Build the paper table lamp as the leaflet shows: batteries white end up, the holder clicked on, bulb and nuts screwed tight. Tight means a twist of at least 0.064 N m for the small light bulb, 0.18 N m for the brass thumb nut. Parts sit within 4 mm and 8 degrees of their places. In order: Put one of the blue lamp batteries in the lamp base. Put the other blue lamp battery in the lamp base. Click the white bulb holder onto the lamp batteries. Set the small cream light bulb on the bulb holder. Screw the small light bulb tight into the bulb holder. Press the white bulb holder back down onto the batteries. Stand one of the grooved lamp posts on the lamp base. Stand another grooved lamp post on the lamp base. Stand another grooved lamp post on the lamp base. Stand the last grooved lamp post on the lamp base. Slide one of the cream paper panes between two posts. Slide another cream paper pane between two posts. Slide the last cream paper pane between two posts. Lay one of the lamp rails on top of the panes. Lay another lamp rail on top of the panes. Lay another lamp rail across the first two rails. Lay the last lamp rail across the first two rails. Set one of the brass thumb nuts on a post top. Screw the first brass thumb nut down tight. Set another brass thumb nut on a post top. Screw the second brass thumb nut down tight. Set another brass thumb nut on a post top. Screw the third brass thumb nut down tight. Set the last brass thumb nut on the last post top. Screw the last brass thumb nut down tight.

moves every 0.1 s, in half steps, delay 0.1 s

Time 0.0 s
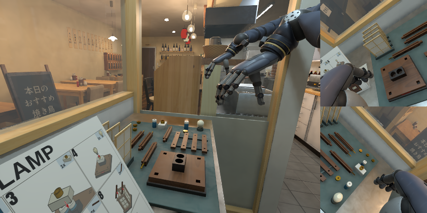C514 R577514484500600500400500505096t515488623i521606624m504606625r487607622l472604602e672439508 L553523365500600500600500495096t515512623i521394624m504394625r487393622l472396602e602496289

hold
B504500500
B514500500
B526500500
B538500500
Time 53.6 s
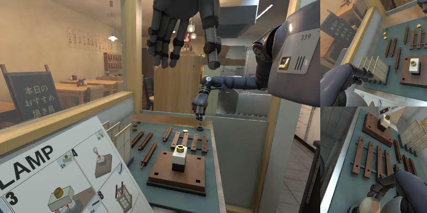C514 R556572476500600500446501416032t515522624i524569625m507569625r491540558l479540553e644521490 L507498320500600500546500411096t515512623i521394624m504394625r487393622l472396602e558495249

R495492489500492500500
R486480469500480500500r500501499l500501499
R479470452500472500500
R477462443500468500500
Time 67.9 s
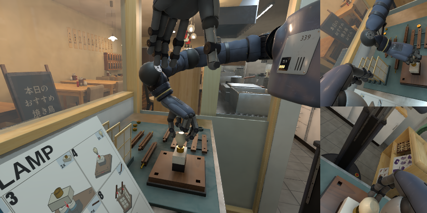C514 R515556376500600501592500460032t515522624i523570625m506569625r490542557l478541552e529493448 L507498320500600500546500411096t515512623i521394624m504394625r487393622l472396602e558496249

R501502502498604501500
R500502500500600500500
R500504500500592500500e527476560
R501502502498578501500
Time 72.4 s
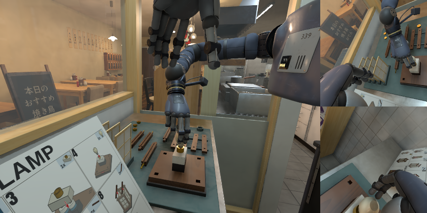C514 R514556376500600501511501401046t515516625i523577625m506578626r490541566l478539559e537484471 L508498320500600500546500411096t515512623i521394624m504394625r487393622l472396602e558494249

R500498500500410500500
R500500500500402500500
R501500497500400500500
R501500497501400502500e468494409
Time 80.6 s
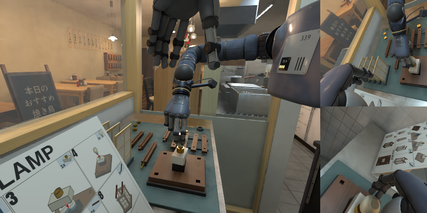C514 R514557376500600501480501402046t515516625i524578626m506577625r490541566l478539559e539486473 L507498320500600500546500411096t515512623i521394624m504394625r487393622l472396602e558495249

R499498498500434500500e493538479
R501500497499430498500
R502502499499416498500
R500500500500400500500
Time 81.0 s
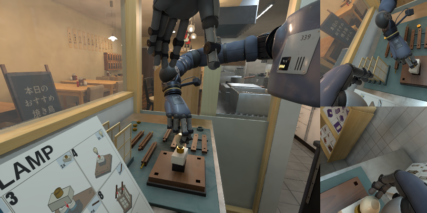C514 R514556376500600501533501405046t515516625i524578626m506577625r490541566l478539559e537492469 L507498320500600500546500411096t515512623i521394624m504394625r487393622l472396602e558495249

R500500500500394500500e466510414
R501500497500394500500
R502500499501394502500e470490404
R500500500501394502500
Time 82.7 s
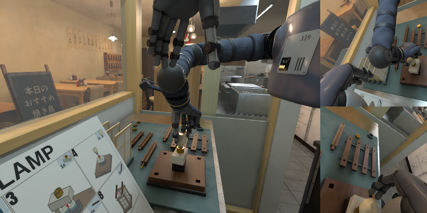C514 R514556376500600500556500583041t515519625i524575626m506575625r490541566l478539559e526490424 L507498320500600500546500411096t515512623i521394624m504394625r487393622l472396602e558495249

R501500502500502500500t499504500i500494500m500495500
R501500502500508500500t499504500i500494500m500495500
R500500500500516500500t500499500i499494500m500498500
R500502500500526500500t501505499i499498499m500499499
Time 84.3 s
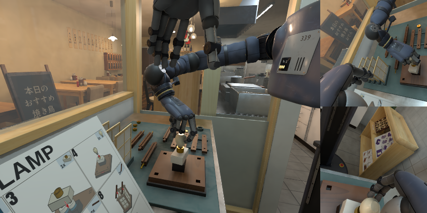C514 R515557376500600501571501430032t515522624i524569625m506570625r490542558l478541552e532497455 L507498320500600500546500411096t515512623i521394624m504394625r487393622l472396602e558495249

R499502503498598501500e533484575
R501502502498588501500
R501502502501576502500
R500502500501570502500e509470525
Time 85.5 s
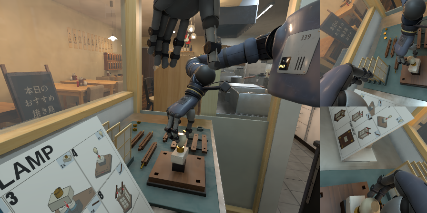C514 R514557376500600500411500454032t515522624i524569625m506570625r490542558l478541552e540501471 L507498320500600500546500411096t515512623i521394624m504394625r487393622l472396602e558495249

R499502498502600499500e477546409
R500502500503586501500
R500502500503566501500
R501502502502538499500
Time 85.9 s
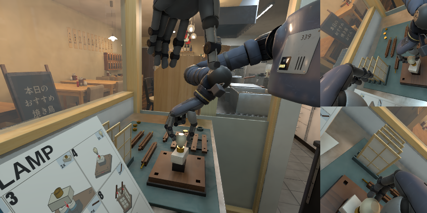C514 R514557376499600499402500520032t515522625i524568625m506569625r490542558l478541552e536511454 L507498320500600500546500411096t515512623i521394624m504394625r487393622l472396602e558495249

R503502501502514499500
hold
R500502500502500499500
hold
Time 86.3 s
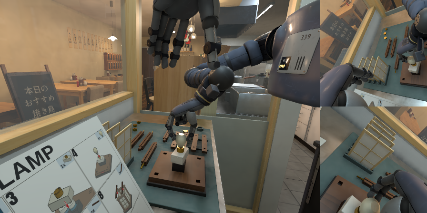C514 R514557376500600499405500531032t515522625i524568625m506569625r490542558l478541552e536514449 L507498320500600500546500411096t515512623i521394624m504394625r487393622l472396602e558495249

Rt502507499i500497500r500501500
Rt501503500i500499500m500499500
Rt500499500i500501500m500501500r500499500
Rt500498500i500502500m500502500r500499500
Rt500497500i500503500m500503500
Rt500496500i500504500m500504500
Rt500495500i500506500m500505500r500500502l500499502
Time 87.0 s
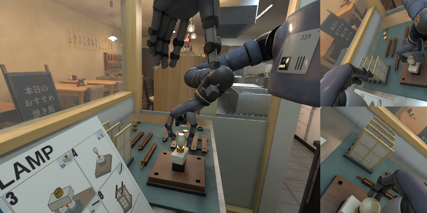C514 R514557376500600500405500531037t515520625i524571626m506572625r490541558l478541552e536514449 L507498320500600500546500411096t515512623i521394624m504394625r487393622l472396602e558495249

Rt500497500m500504500r500500504l500499504
Rt500499500r500499503l500499503
Ri499501500r500500502
Rr500500502l500500502
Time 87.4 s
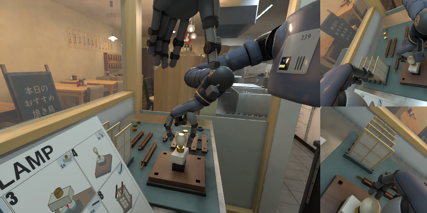C514 R514557376500600500405500531046t515516625i524577626m506577625r490541561l478540555e536514449 L507498320500600500546500411096t515512623i521394624m504394625r487393622l472396602e558495249

R500498500500488500500r500500502
R500498500500470500500r500500502e498480529
R501500502500442500500r500500502l500500502
R501500502500412500500r500500502
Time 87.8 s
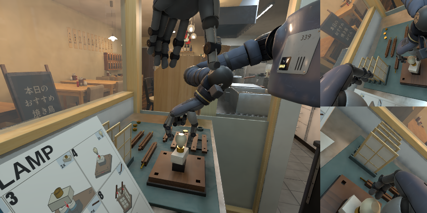C514 R514557376500600500401500515046t515516625i523577626m506577625r490541564l478540557e536512451 L507498320500600500546500411096t515512623i521394624m504394625r487393622l472396602e558495249

R501500502499398498500r500500502l501500501e519446592
R501500502499394498500l501499501
R501498502497400499500
R500498500497406499500e510436546
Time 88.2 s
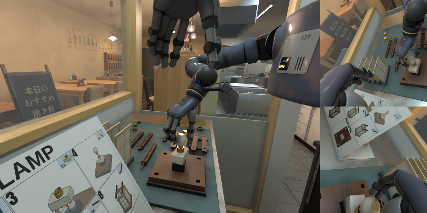C514 R514557376501600501418501443046t515516625i523577626m506577625r490541566l479539559e539501469 L507498321500600500546500411096t515512623i521394624m504394625r487393622l472396602e558495249

R500498500497414499500
R498498501497426499500e491438504
R498500501498434501500
R497498499498438501500
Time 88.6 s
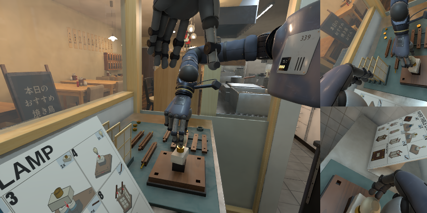C514 R515557376500600501467501406046t515516625i523577626m506577625r490541566l479539560e539488474 L507498320500600500546500411096t515512623i521394624m504394625r487393622l472396602e558495249

R497498499499436498500
R498498501500434500500e498544486
R502500499498432501500
R502502499499418498500
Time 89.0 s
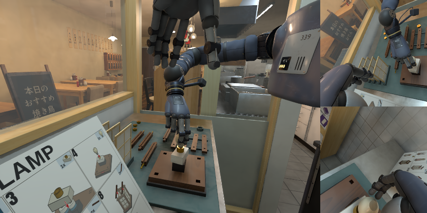C514 R514557376500600501515501401046t515516625i523577626m506577625r490541566l479539560e538489471 L507498320500600500546500411096t515512623i521394624m504394625r487393622l472396602e558495249

R500500500500402500500
R499500498500396500500e466508419
R499500498500394500500
R500498500501394502500
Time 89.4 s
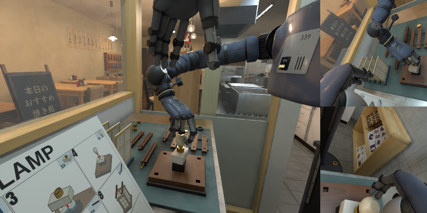C514 R514557376500600500577500437046t515516625i523577626m506577625r490541566l479539560e532495458 L507498320500600500546500411096t515512623i521394624m504394625r487393622l472396602e558495249

R500500500503394501500e476486401
R500500500503394501500
R500498500501394502500
R498500501502392504500e492478429
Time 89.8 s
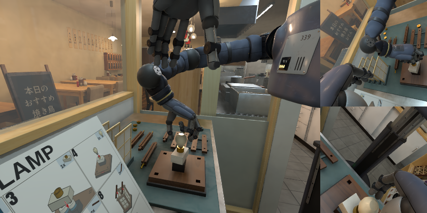C514 R515557376501600499599499512046t515516625i523577626m506577625r490541566l479539560e527494438 L507498320500600500546500411096t515512623i521394624m504394625r487393622l472396602e558495249

R499500503503394503500
R499500503503410503500
R498500501501430502500e503508481
R498500501501458502500
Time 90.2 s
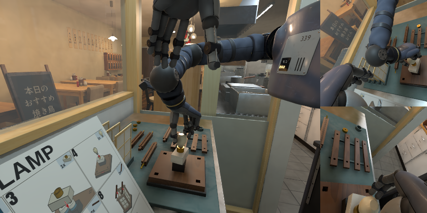C514 R514557376500600499566500575046t515516625i523577626m506577625r490541566l479539560e526490425 L507498320500600500546500411096t515512623i521394624m504394625r487393622l472396602e558495249

hold
hold
hold
R503500501t500504500i500496500m500497500
Rt500506500i500494500m500495500
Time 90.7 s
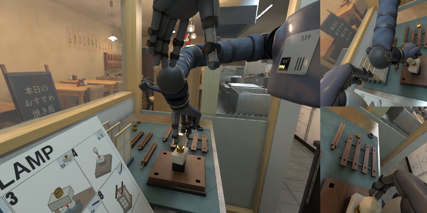C514 R514557376500600500556500583046t515516625i523577626m506577625r490541566l479539560e527491424 L507498320500600500546500411096t515512623i521394624m504394625r487393622l472396602e558495249

Rm500495500
Rt500505500i500494500m500495500
R500500500500508500500t500505500i500499500m500495500
R500500500500516500500t500501500m500495500
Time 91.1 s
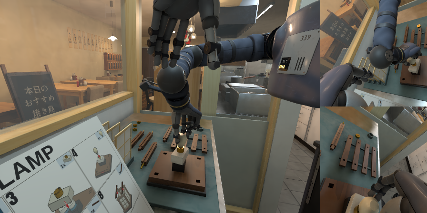C514 R515557376500600500556500583035t515521625i523571626m506571625r490541566l479539560e527491425 L507498320500600500546500411096t515512623i521394624m504394625r487393622l472396602e558495249

R500502500500526500500t500503499i500497499m500499499
R500502500500534500500t501507499i500494499m500498499r500500499l500500499
R500502500500546500500t501507499i500495499r500500497l500500497e501506513
R500500500500556500500
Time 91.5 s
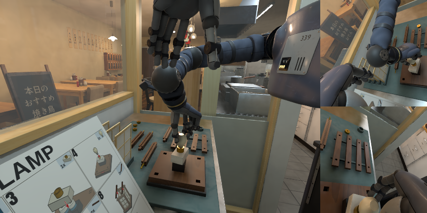C514 R515557376500600500571500570033t515522625i524570625m506570625r490541566l479539559e527493426 L507498320500600500546500411096t515512623i521394624m504394625r487393622l472396602e558495249

R500502500500568500500r500500497l501500497
R500502500500578500500r500500497l501501498
R500502500498590501500m500497499l500501498e505512561
R501502502498598501500t501508498i499495499r500501498l500501498
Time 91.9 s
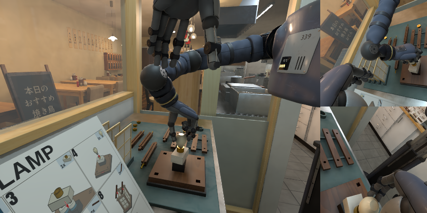C514 R515557376500600501596500526033t515522625i524570625m506570625r490541562l479539556e528496432 L507498320500600500546500411096t515512623i521394624m504394625r487393622l472396602e558495249

R501500502499602498500r500501498
R500500500499604498500r499501498l500501498e525518592
R500502500498604501500r499501498
R500500500498602501500t502508499e534504592
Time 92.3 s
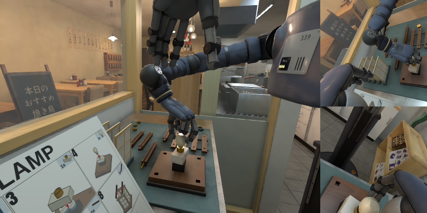C514 R514557376500600501587500451032t514522624i524570625m506569625r490542559l479541553e531499450 L507498320500600500546500411096t515512623i521394624m504394625r487393622l472396602e558495249

R500500500498602501500
R500502500500602500500
R502500499498594501500e526478558
R502500499498584501500e521484543
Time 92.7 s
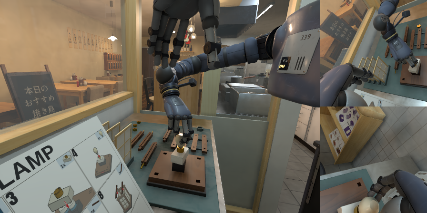C514 R514557376500600501527501404032t515522624i524570625m506569625r490542558l478541553e538499468 L507498320500600500546500411096t515512623i521394624m504394625r487393622l472396602e558495249

R504500498500580500500e528530529
R504502498500580500500e537574514
R502502499500580500500e540596497
R500500500500574500500t506509498r500500499e534588483
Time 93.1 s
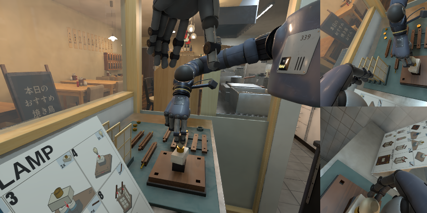C514 R515557376500600500466500406032t512522624i524569625m506569625r490542558l478541553e545505475 L507498320500600500546500411096t515512623i521394624m504394625r487393622l472396602e558495249

R497500499501562502500
R496500500501538502500
hold
hold
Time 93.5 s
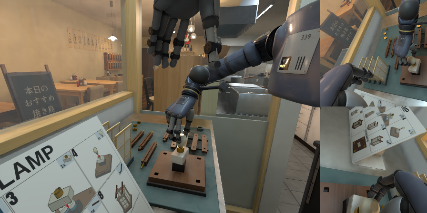C514 R514557376500600499429499430032t514522624i524568625m506569625r490542557l478541552e549517472 L507498320500600500546500411096t515512623i521394624m504394625r487393622l472396602e558495249

hold
R502502499502508499500
R500502500502516499500
R499502498500526500500
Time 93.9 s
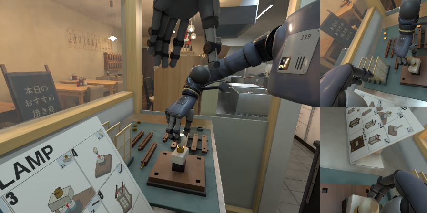C514 R514557376500600500427500432032t514522624i524568625m506569625r490542557l478541552e549518471 L507498320500600500546500411096t515512623i521394624m504394625r487393622l472396602e558495249

R500502500500538500500
R502502499502560499500
R501502497502574499500
R499502498500552500500
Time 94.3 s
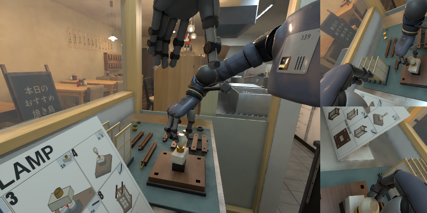C514 R514557376500600500410500457031t514523624i524569625m506569625r490542557l478541552e549523466 L507498321500600500546500411096t515512623i521394624m504394625r487393622l472396602e558495249

hold
R499502503502504499500
hold
hold
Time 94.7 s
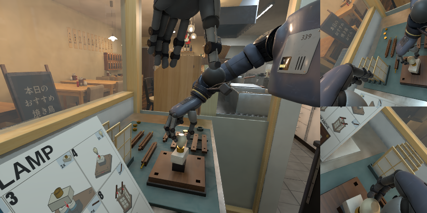C514 R514557376500600499402500478031t515523624i524568625m506570625r490542557l478541552e549527460 L508498320500600500546500411096t515512623i521394624m504394625r487393622l472396602e558495249

Rt505510499m500495499
Rt505513498i499495499m500494498r500501499l500500499
Rt505514498m500493498
R498502501500502500500l500501499
R498504501500508500500
